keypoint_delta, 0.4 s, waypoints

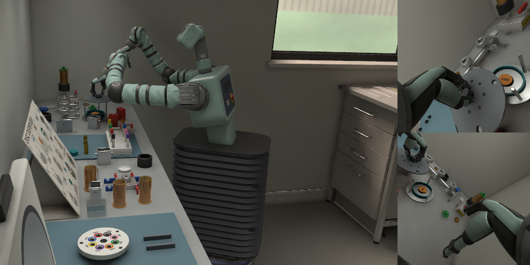R -403 469 2442, 0 100 0, -96 0 -27, 81, tips 13 -10 103, 18 89 104, 3 90 105. L -463 565 2134, 0 100 0, 99 0 16, 10, tips 13 -26 104, 20 -49 105, 5 -48 105. Base. Camera 713, 2 32 95, 100 -6 0

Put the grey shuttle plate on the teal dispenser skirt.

R500500500t500500500 L489491528487501497508500500t502487496i498508497m500506498 B500500500
